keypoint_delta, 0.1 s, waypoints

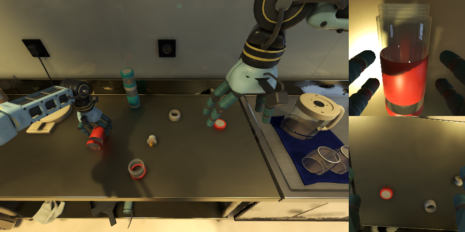R 144 259 253, 0 100 0, -100 0 -9, 112, tips 19 -66 131, 19 66 131, -19 66 131, -19 -66 131. L -335 537 429, 0 100 0, 100 0 -1, 69, tips 19 44 131, 19 -42 131, -19 -41 131, -19 43 131. Base. Camera 588, 0 72 69, 100 0 0

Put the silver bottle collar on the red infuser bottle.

R500501499 L498515501492501501508500499t500496500i500505500m500505500r500495500 B500500500
